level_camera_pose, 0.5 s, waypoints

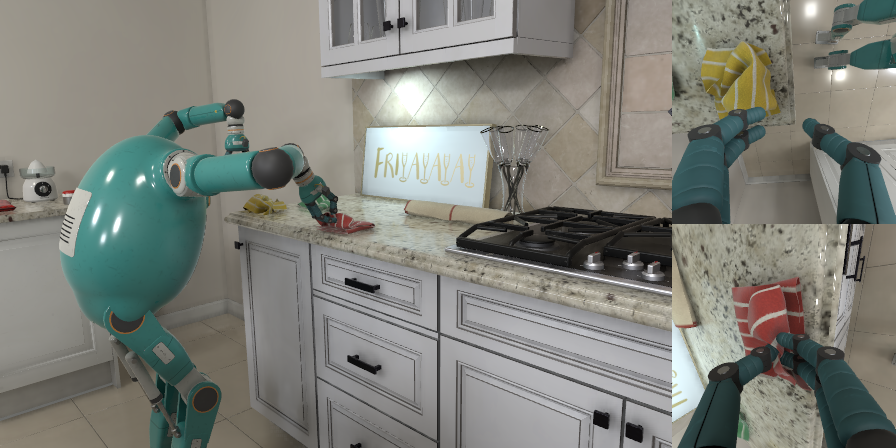R -25 286 1597, 45 82 35, -63 57 -53, 0, tips 0 -11 145, 12 0 146, -12 -1 146. L -360 184 1983, 1 100 -1, -85 0 -53, 41, tips 0 30 145, 12 -28 147, -12 -29 146. Base. Camera 1242, -1 19 98, 100 3 0
R494572649545582535437557447000t500500500i500500500m500500500 L410546746501600499415500447041t500500500i500500500m500500500 B500500500

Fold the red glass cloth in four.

R494572649545582535437557448000t500527485i500480488m500482490
